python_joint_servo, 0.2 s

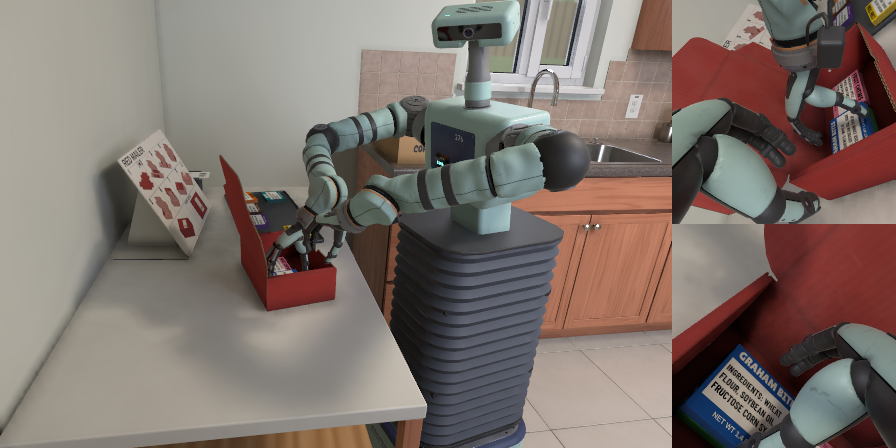R joints 86 21 -82 81 68 -87 113, 559 50 856, 0 0 -100, 100 0 0, 72, tips 13 -3 105, 17 82 105, 3 82 105. L joints 90 77 -94 107 131 -23 -38, 530 174 952, 20 -19 -96, -40 88 -25, 34, tips 13 -16 105, 18 -64 106, 4 -62 106. Torso joints 228. Base. Camera 860 999 1359, -38 -85 -36, -92 39 5
right.servo_j([1.497, 0.366, -1.424, 1.413, 1.185, -1.526, 1.967])
right.gripper.move(0.072)
right.move_thumb(0.013, -0.003, 0.105)
right.move_index(0.017, 0.082, 0.105)
right.move_middle(0.003, 0.082, 0.105)
left.servo_j([1.575, 1.344, -1.635, 1.863, 2.281, -0.399, -0.661])
left.gripper.move(0.034)
left.move_thumb(0.013, -0.016, 0.105)
left.move_index(0.018, -0.064, 0.106)
left.move_middle(0.004, -0.062, 0.106)
torso.move(0.228)
base.move(0.000, 0.000, 0.000)

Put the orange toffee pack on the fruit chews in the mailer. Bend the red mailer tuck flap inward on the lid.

right.servo_j([1.525, 0.380, -1.401, 1.433, 1.230, -1.564, 1.967])
right.gripper.move(0.073)
right.move_index(0.017, 0.082, 0.106)
right.move_middle(0.003, 0.083, 0.105)
left.servo_j([1.627, 1.340, -1.668, 1.876, 2.172, -0.369, -0.502])
left.gripper.move(0.026)
left.move_thumb(0.013, -0.024, 0.103)
left.move_index(0.018, -0.058, 0.104)
left.move_middle(0.004, -0.059, 0.104)
